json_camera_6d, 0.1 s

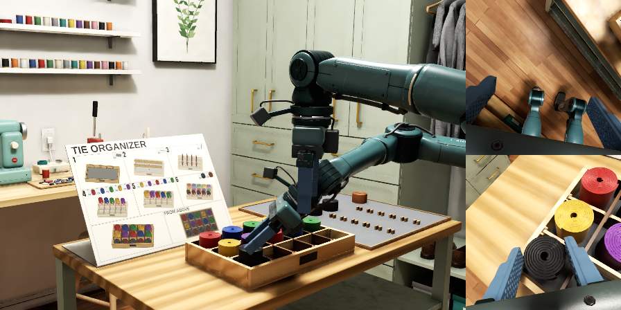R 39 188 1100, -72 68 15, 6 -16 98, 51. L 125 70 854, -2 99 16, 24 -15 96, 110. Base. Camera 443, 2 -99 -16
{"right": {"position": [0.039, 0.188, 1.100], "rotation": [-0.692, -0.718, -0.080, 0.056, -0.164, 0.985], "gripper": 0.051}, "left": {"position": [0.125, 0.070, 0.854], "rotation": [-0.971, -0.054, 0.233, 0.239, -0.149, 0.960], "gripper": 0.110}, "base": [0.000, 0.000, 0.000]}

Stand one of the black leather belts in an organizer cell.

{"right": {"position": [0.040, 0.211, 1.102], "rotation": [-0.693, -0.717, -0.080, 0.056, -0.164, 0.985], "gripper": 0.046}, "left": {"position": [0.125, 0.070, 0.854], "rotation": [-0.971, -0.054, 0.233, 0.239, -0.149, 0.960], "gripper": 0.110}, "base": [0.000, 0.000, 0.000]}
